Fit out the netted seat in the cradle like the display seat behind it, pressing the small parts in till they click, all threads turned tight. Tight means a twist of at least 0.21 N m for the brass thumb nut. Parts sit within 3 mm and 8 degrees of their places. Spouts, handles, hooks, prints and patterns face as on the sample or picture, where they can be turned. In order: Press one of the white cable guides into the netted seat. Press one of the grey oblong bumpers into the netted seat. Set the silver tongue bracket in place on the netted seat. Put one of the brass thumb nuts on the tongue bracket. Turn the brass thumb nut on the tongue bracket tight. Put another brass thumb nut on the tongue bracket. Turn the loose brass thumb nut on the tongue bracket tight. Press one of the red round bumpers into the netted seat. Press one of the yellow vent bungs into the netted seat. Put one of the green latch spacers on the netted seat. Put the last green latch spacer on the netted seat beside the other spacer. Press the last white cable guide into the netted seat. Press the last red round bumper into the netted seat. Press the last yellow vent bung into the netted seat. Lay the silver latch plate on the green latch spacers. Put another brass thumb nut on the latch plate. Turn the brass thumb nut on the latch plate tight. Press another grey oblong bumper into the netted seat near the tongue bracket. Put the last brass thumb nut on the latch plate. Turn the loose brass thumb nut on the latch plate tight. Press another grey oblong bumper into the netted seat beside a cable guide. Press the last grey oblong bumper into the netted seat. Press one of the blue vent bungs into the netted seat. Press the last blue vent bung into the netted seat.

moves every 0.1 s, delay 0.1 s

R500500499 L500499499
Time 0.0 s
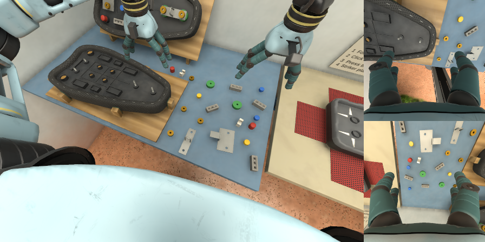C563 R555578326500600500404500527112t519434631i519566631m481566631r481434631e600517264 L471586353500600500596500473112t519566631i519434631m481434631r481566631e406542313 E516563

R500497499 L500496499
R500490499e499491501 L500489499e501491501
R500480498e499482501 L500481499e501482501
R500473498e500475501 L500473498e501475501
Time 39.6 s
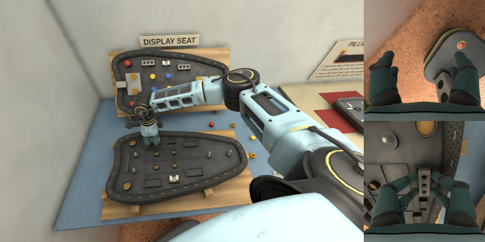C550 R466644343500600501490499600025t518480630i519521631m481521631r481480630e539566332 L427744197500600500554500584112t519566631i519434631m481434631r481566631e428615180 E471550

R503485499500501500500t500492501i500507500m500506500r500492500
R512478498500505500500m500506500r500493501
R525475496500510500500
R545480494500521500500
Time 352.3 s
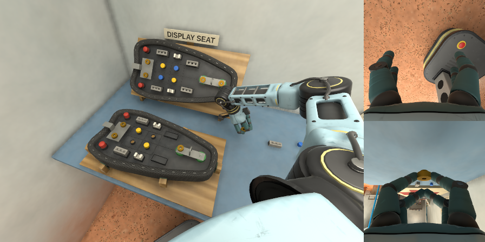C550 R578647360563575481529500596019t519482629i519517630m481505626r481495626e586564321 L427744197500600500554500584112t519566631i519434631m481434631r481566631e428615180 E471550

R501542498
R500535499
R500525499
R500515499
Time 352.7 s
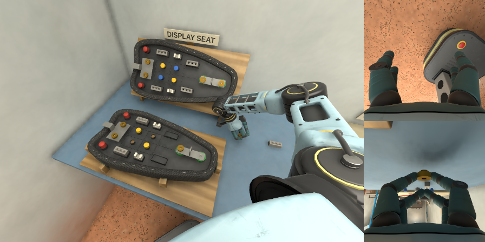C550 R578660359564574480529500596019t519482629i519517630m481505626r481495626e579571323 L427744197500600500554500584112t519566631i519434631m481434631r481566631e428615179 E471550

R500507498
hold
hold
hold
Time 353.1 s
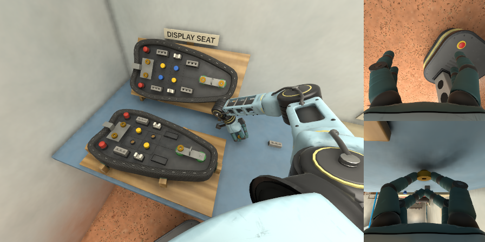C550 R578662359564574481529500596019t519482629i519517630m481505626r481495626e578572324 L427744197500600500554500584112t519566631i519434631m481434631r481566631e428615179 E471550

hold
R500501500
R500503500
R500504499
R500504499
hold
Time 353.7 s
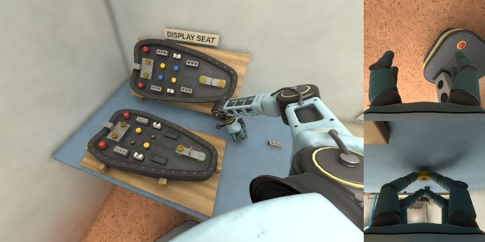C550 R578663360564574481529500596019t519482629i519517630m481505626r481495626e578573324 L427744197500600500554500584112t519566631i519434631m481434631r481566631e428615179 E471550

R500501499
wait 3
Rt500520491i501467481m500479486r500521486
Rt500507498i500488495m500492496r500508496
Rt500499500i500501500m500501500r500499500
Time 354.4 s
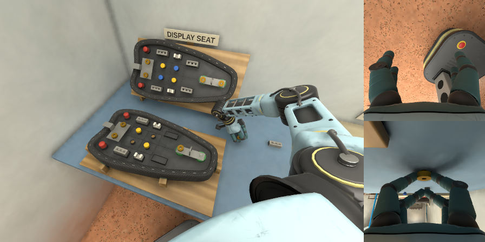C550 R578664360564574481529500596019t519482629i519517630m481505626r481495626e578573324 L427744197500600500554500584112t519566631i519434631m481434631r481566631e428615180 E471550

Rt500497500i500503500m500503500r500497500
Rt500496500i500505500m500504500r500496500
Rt500491501i500509501m500515503r500486503
Rt500490501i500510501m500516504r500484504
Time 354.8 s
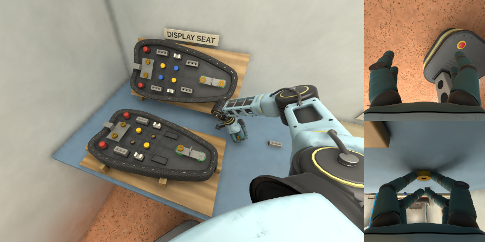C550 R578664360564574481529500596026t519478630i519520630m481509627r481491627e578573324 L427744197500600500554500584112t519566631i519434631m481434631r481566631e428615180 E471550

Rt500490501i500510501m500515503r500485503
Rt500492501i500509501m500509502r500491502
Rm500505501r500495501
R500500499t500501501i500502501m500503501r500497501
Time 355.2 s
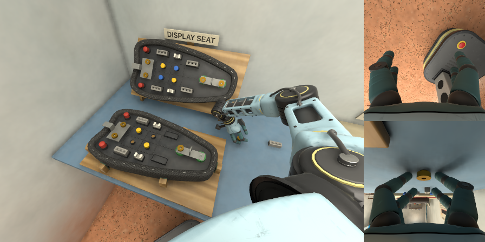C550 R578664360564574481529500596044t519469631i519528631m481524630r481476630e578573324 L427744197500600500554500584112t519566631i519434631m481434631r481566631e428615180 E471550

R499495499t500509499i500486497m500488497r500512497
R497489500t500522494i500468488m500471488r500529488
R495476501t500532487i500455475m500458476r500542476
R493466501501500501500t500496502i500510503m500512503r500488503
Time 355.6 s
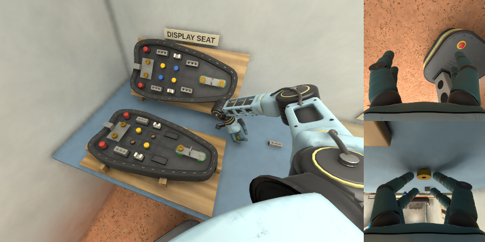C550 R578663360564574481529500596025t519477630i519518629m481515628r481485628e578572324 L427744197500600500554500584112t519566631i519434631m481434631r481566631e428615179 E471550

R496468500503500510500t500489504i500519506
R500476499506500520500i500526510
R505483498508500528500t500493501i500513503
R507487497510500533500
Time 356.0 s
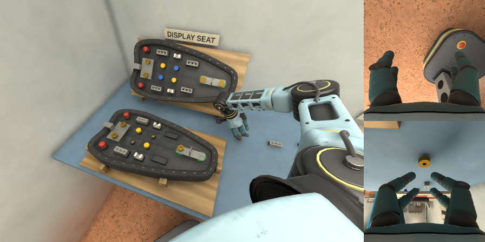C550 R576653360554583484529500596036t519473631i519525631m481524631r481476631e590565318 L427744197500600500554500584112t519566631i519434631m481434631r481566631e428615179 E471550

R507489497510500534500
R507490497510500532500
R506492498508500526500m500501500
R505494498506502519500
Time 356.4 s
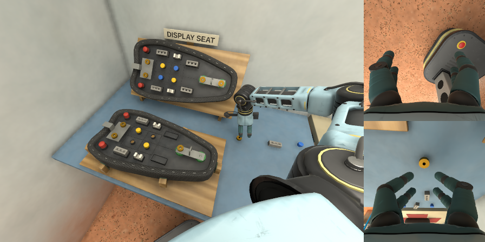C550 R577650360521598494528500596039t519472631i519527631m481527631r481473631e603559305 L427744197500600500554500584112t519566631i519434631m481434631r481566631e428615180 E471550

R502496498504507512500
R501497497503514507500
R500498497502520504500
R500499496501524503500
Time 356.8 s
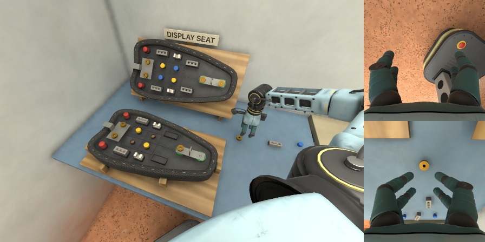C550 R578649359507600498535500594039t519472631i519527631m481527631r481473631e606557301 L427744197500600500554500584112t519566631i519434631m481434631r481566631e428615180 E471550

R500499495501528503500
R500499495501530502500
R500499495502528502500
R500499496502525502500
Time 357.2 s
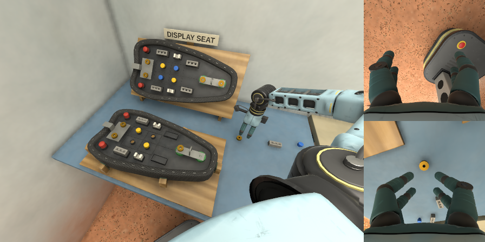C550 R578649358503600498561500580039t519472631i519527631m481527631r481473631e607557300 L427744197500600500554500584112t519566631i519434631m481434631r481566631e428615180 E471550

R499499496502521501500
R500499497501519501500
R500500497501517501500
R499501497501516501500
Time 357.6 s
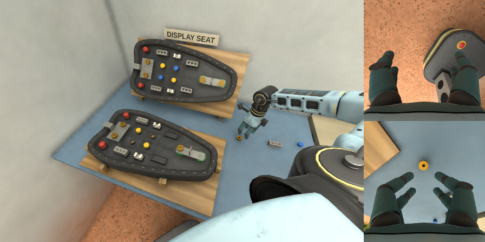C550 R578649357501600499581500559039t519472631i519527631m481527631r481473631e608556298 L427744197500600500554500584112t519566631i519434631m481434631r481566631e428615180 E471550

R499507496501512501500
R499513496501508500500
R500515497
R500514498
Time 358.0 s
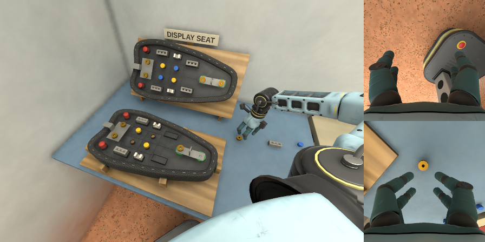C550 R578651356500600500588500548039t519472631i519527631m481527631r481473631e607557299 L427744197500600500554500584112t519566631i519434631m481434631r481566631e428615180 E471550

R500509499
hold
hold
hold
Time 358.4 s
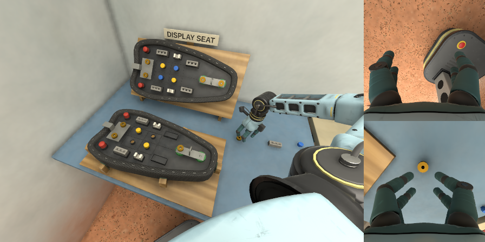C550 R578655356500600500588500547039t519472631i519527631m481527631r481473631e607557299 L427744197500600500554500584112t519566631i519434631m481434631r481566631e428615180 E471550

hold
R498492501497499499500m500501500r500499500
R496486503495498498500
R495489504494498497500
R495496503495498497500r500499500
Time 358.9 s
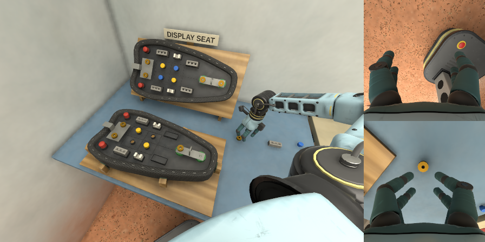C550 R577652357502600497587500548039t519472631i519527631m481528631r481473631e606557301 L427744197500600500554500584112t519566631i519434631m481434631r481566631e428615180 E471550

R496504502496498497500
R498508501
R499507500
R500504499500500500500
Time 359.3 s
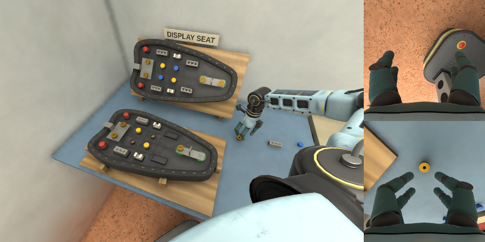C550 R577653357504600493587500550039t519472631i519527631m481528631r481472631e604559303 L427744197500600500554500584112t519566631i519434631m481434631r481566631e428615180 E471550

hold
hold
hold
R499504499500502500500
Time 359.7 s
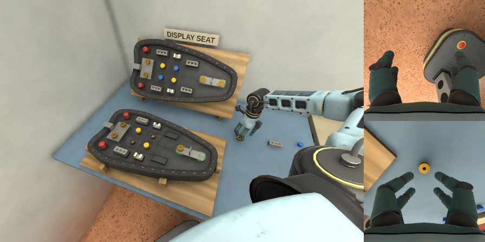C550 R577654357504600492587500550039t519472631i519527631m481528631r481472631e604559304 L427744197500600500554500584112t519566631i519434631m481434631r481566631e428615180 E471550

R499509498500503500500
R500515498500503500500
R500520497501503500500
R500522497
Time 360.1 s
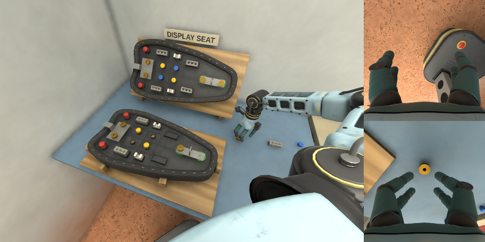C550 R577657357504600492588500548039t519472631i519527631m481528631r481472631e603560305 L427744197500600500554500584112t519566631i519434631m481434631r481566631e428615180 E471550

R501522497
R501518498
R500513498500500500500t500506500i500494500m500494500r500506500
R500508498t500504499i500494499m500494499r500506499
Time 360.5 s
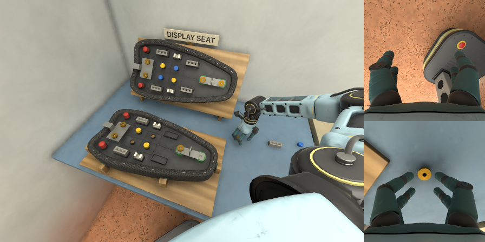C550 R577664356504600493589500546039t519472631i519527631m481528631r481472631e601562307 L427744197500600500554500584112t519566631i519434631m481434631r481566631e428615180 E471550

Rt500517495i500474491m500474491r500526491
Rt500504500i500495500m500495500r500504500
Rt500499502i500503502m500498502r500501502
Rt500506499i500489497m500495499r500505499
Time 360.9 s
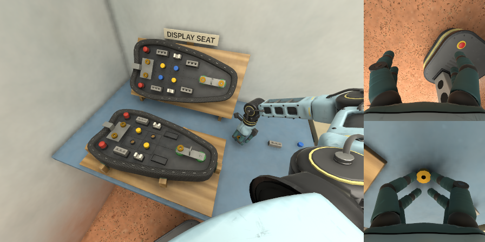C550 R577666356504600492589500546022t519480630i519518630m481512627r481488627e601562308 L427744197500600500554500584112t519566631i519434631m481434631r481566631e428615180 E471550

Rt500523490i500465481m500470483r500530483
Rt500536478i500451460m500455462r500546462
Rt500534479i500453463m500465470r500536470
Rt500531482i500455466m500469475r500531475
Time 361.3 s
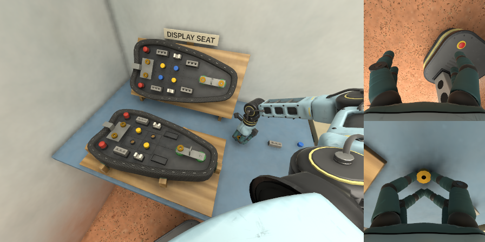C550 R577666356504600493589500546019t519482630i519517630m481505626r481495625e601562307 L427744197500600500554500584112t519566631i519434631m481434631r481566631e428615179 E471550

Rt500529485i500457469m500471478r500529478
Rt500527486i500458471m500472479r500528480
Rt500527487i500459472m500473480r500527481
Rt500526487i500459473m500473481r500526481
Rt499525488i500460474m500474482r500526482
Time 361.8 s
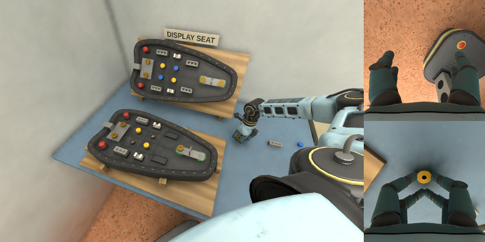C550 R577666356504600493589500546019t519482629i519517630m481505626r481495626e601562308 L427744197500600500554500584112t519566631i519434631m481434631r481566631e428615180 E471550

R500495499i500462476m500475483r500524483
R500488499t500524489i500462477m500476484r500524484
R496475497500498500500t500523490i500463478m500477485r500523485
R489461494500495500500r500522485
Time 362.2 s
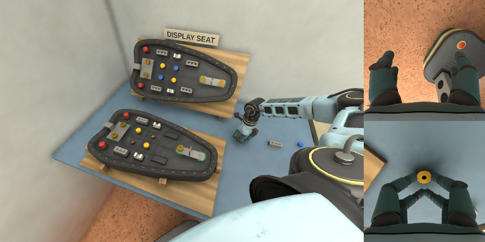C550 R577665356504600493589500546019t518482629i519517630m481505626r481495626e601562307 L427744197500600500554500584112t519566631i519434631m481434631r481566631e428615179 E471550

R478454488500486500500i500464479m500478486r500522486
R465456480500472500500t500522490i500465479r500521486
R454462474500460500500t500521491i500466480m500479487r500520487
R447468470500453500500i500466481m500480488r500520488
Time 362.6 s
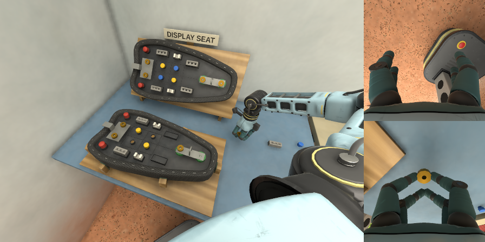C550 R569651352505600494578500563019t518482629i519517630m481505626r481495626e605557302 L427744197500600500554500584112t519566631i519434631m481434631r481566631e428615180 E471550

R445471468499451500500
R443473467499450500500r500519488
R443473466499449500500t501520492i500467482
R443474466500449500500m500481488r500519488
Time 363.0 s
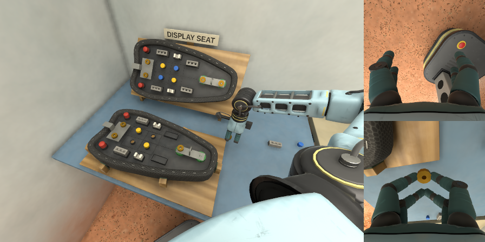C550 R552641342508600498534500594019t518482630i519517630m481505627r481495627e605558303 L427744197500600500554500584112t519566631i519434631m481434631r481566631e428615180 E471550

R443474466500449500500e484503522
R444474467499450500500t500519492i500468483m500482489r500518489e479502527
R448476469499453500500e476500528
R455480473499459500500
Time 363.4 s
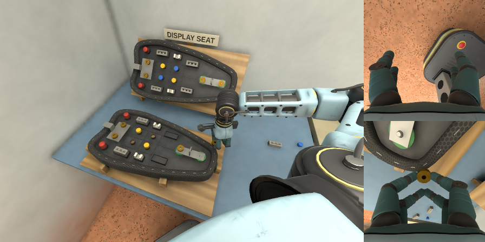C550 R533633332508600502478499598019t519482630i519517630m481505627r481495627e598559311 L427745197500600500554500584112t519566631i519434631m481434631r481566631e428615180 E471550

R466490479500470500500t499519493i500469484m500483490r500517490
R478505486500482501500
R488515492499491501500
R495518496t500519493i500470484r500516490
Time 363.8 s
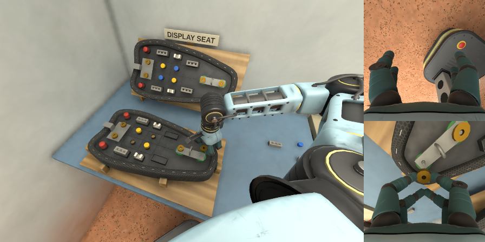C550 R523630326508600505449500586020t518481630i519517630m481505627r481495627e593559316 L427744197500600500554500584112t519566631i519434631m481434631r481566631e428615180 E471550

R499513498t501518493i500471485m500484491r500515491
R500508499i500472486m500485492r500515492
Rt500517493i500473486m500486492r500514492
Rt500516494i500473487r500513493
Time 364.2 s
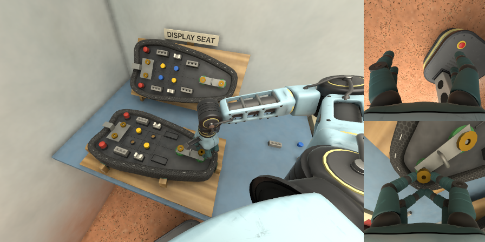C550 R522635325507600504446500584020t519481630i519517630m481506627r481495627e592561317 L427744197500600500554500584112t519566631i519434631m481434631r481566631e428615180 E471550

Ri500474487m500487493
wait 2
R500500500
R500501501
R500503501
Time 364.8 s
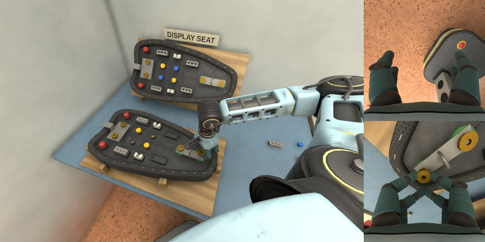C550 R522635325507600504446500584020t519481630i519517630m481506627r481495627e592561317 L427744197500600500554500584112t519566631i519434631m481434631r481566631e428615180 E471550

R500505501
R500506500
R500506499
R500506499
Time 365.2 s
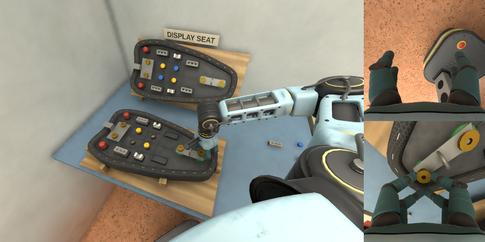C550 R522637326507600504446500584020t519481630i519517630m481506627r481495627e591561318 L427744197500600500554500584112t519566631i519434631m481434631r481566631e428615180 E471550

R501507499
R501506499
hold
R500501500
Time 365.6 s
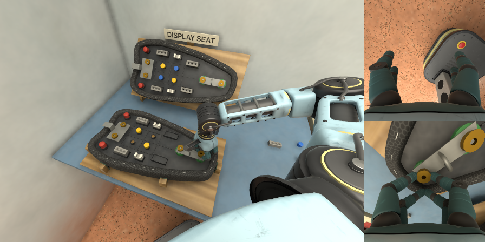C550 R522639326507600504446500584020t519481630i519517630m481506627r481495627e591562318 L427744197500600500554500584112t519566631i519434631m481434631r481566631e428615180 E471550

hold
hold
R501499497500517500500t500508498i500486495m500493497r500506497
R502499495501535500500t500501500i500501500m500501500r500501500
R502499492500553499500t500501500i500499500m500499500r500501500
